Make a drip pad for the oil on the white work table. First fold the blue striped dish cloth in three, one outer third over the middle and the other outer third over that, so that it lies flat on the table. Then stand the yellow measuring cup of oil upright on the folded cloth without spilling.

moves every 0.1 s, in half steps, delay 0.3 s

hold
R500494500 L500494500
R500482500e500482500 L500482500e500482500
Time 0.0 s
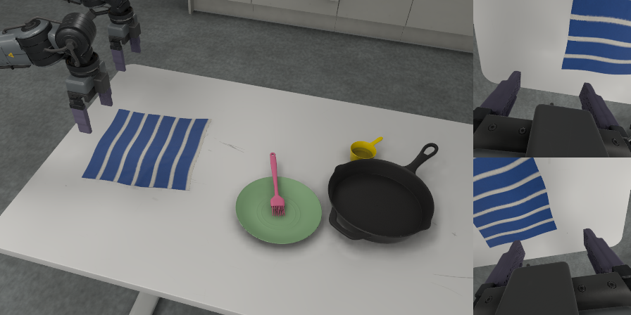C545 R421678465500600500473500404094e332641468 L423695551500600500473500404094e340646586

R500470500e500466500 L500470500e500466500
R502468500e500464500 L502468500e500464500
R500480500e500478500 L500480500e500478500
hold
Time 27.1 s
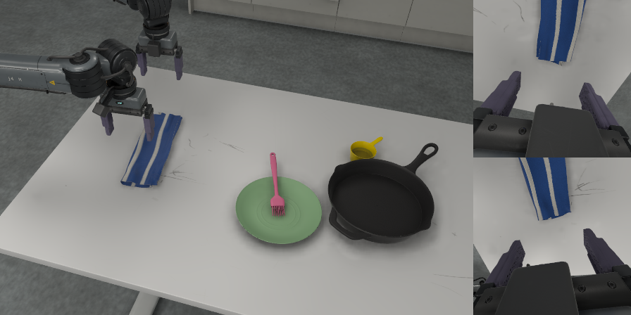C545 R438694466500600500598500480094e353636457 L452694531500600500402500520094e381635583

B511509438
B512510432
B514511428
B514512425
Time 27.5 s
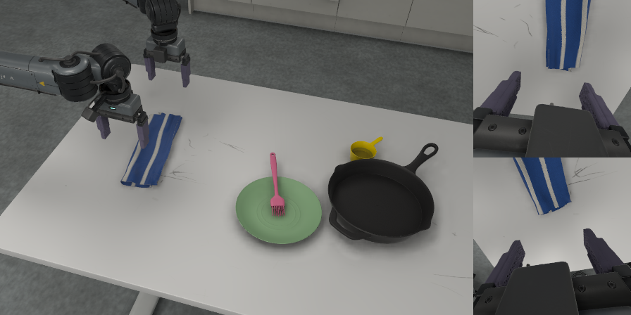C545 R435694461500600500594500465094e349636465 L458694522500600500406500534094e398635585

B515512422
B515512420
B515512421
B514512421
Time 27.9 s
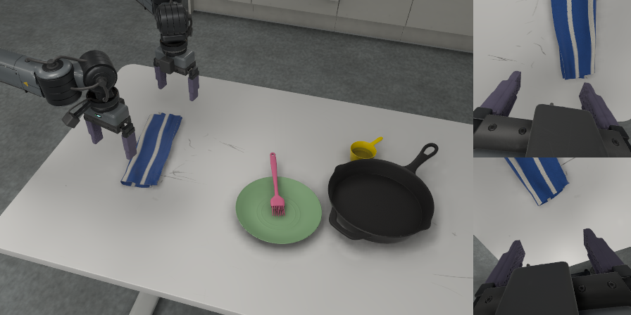C545 R429694453500600500584500445094e346636477 L466694508500600500416500555094e422635582

B514512423
B514511426
B513511430
B512510434
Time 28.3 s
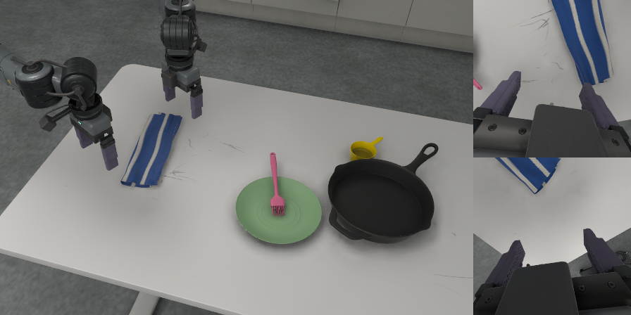C545 R421694447500600500568500426094e346636490 L469694491500600500432500573094e445635574

B511509440
B510508447
B508507455
B507506463
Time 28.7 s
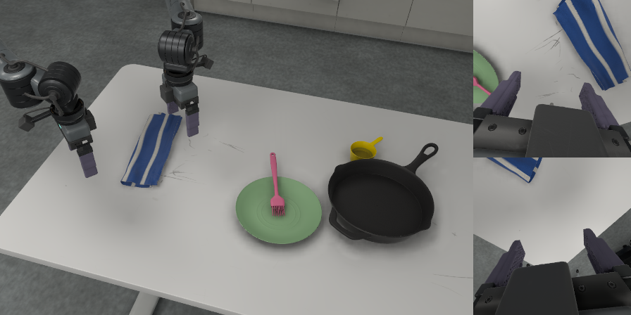C545 R413694444500600500551500414094e349636501 L469694476500600500449500586094e462635563

B505505472
B503503481
B502501490
hold
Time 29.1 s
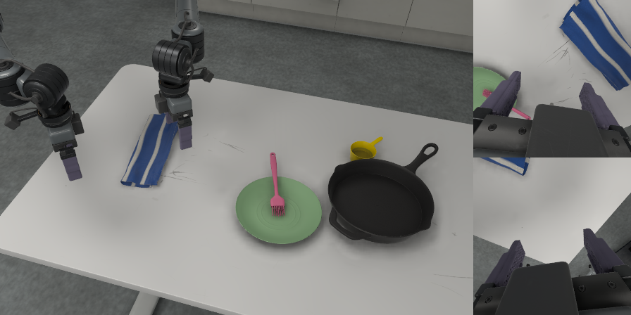C545 R407694442500600500538500407094e351636507 L468694466500600500462500592094e471635555

hold
hold
hold
hold
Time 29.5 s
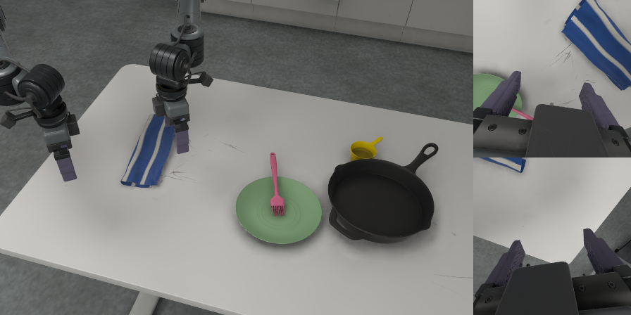C545 R406694441500600500536500407094e351636507 L467694465500600500463500593094e472635554

hold
R500510500e500510500 L500510500e500510500
R500528500e500528500 L500528500e500528500
R500540500e500540500 L500540500e500540500
R500540500e502542502 L500540500e498542500
